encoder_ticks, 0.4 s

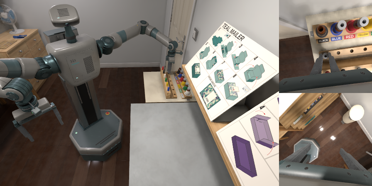R joints -25 120 31 127 -66 76 -132, 436 -372 235, 0 0 -100, 0 -100 0, 128. L joints 60 101 -75 98 94 -75 45, 356 717 47, 0 0 -100, 75 -66 0, 24. Torso joints 646. Base. Camera 1061 -334 856, -55 51 -66, 68 73 0
1768,3419,2404,3489,1301,2917,550,128,2731,3196,1192,3159,3113,1200,2565,24,646,0,0,2048

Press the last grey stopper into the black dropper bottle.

1768,3419,2404,3489,1301,2917,550,128,2769,3118,1304,2985,3096,1045,2471,0,646,0,0,2048
